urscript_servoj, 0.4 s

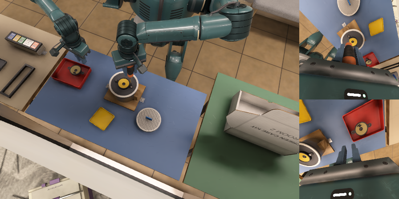R joints 84 85 -83 135 -90 91 72, 304 -322 157, 0 0 -100, -38 -92 0, 17. L joints 120 1 -104 90 -59 78 111, 378 -77 255, 0 0 -100, 48 -88 0, 29. Torso joints 388. Base. Camera 754 24 903, -39 -1 -92, -16 99 5
servoj([1.4578, 1.4917, -1.4432, 2.3560, -1.5657, 1.5909, 1.2576]) # right
rq_move(216) # right
servoj([2.0912, 0.0141, -1.8098, 1.5702, -1.0368, 1.3701, 1.9379]) # left
rq_move(188) # left
set_torso([0.388])
set_base([0.000, 0.000, 0.0000])

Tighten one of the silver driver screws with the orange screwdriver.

servoj([1.4579, 1.4905, -1.4430, 2.3552, -1.5654, 1.5915, 1.2580]) # right
servoj([2.1909, -0.0084, -1.9301, 1.5910, -0.9213, 1.2661, 2.6277]) # left
rq_move(255) # left
set_base([0.000, 0.000, -0.0001])
